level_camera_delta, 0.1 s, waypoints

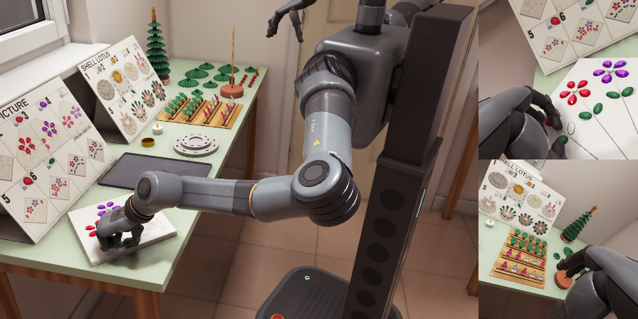R 169 359 1470, 0 100 -1, -83 0 55, 96, tips 17 -13 122, 29 106 123, 6 107 125, -18 107 121. L -258 674 748, -1 99 15, 100 1 1, 6, tips 17 -30 107, 25 -61 109, 6 -44 73, -13 -41 64. Camera 1455, 1 50 86, 100 -3 0

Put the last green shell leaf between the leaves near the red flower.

R500501500501500500500t500500500 L503479507500513500499t500499500i499500500m500500502r500501501
